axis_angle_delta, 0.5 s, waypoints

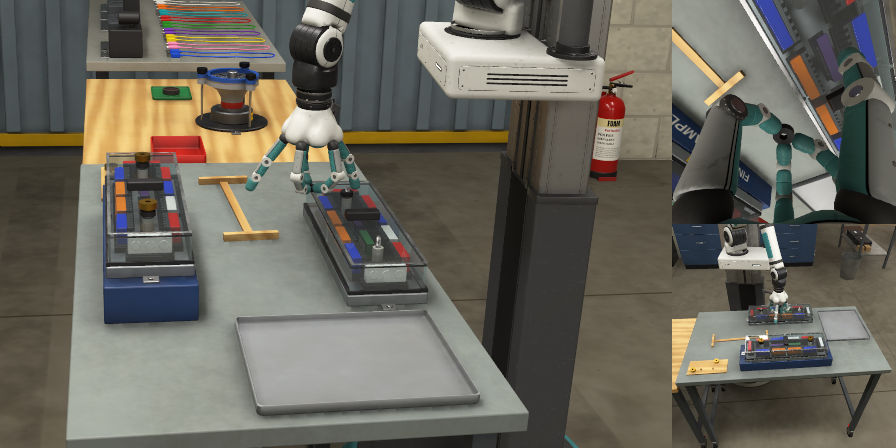R 404 280 968, 0 -1 -100, -16 99 -1, 19, tips 0 -18 132, 89 -29 145, 10 14 132, -10 14 132, -96 -31 142. Base. Camera 567 2098 1583, -11 -93 -35, -99 10 5

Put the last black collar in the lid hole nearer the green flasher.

position: -8.6 11.0 -1.1; rotation: 0.07 0.04 1.00 8.8; gripper: 0.5; thumb: 0.0 0.3 -0.2; index: 0.0 0.0 0.0; middle: -0.1 -0.1 -0.1; ring: 0.2 -0.3 -0.2; little: 0.0 0.0 0.0
base: -0.1 0.0 0.0
